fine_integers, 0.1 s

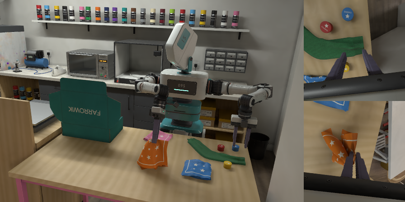R 697 -37 171, 41 1 -91, 91 1 41, 8. L 456 393 104, 1 1 -100, -1 100 1, 50. Base. Camera 1767 224 747, -92 -24 -32, -27 96 4
69653,-3684,17053,19855,19989,4279,828,45597,39338,10397,-92,31360,109,4993,0,0,0

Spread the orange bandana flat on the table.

69099,-3597,18774,20102,20178,3872,472,45593,39331,10404,-91,31359,107,4993,8,1,1
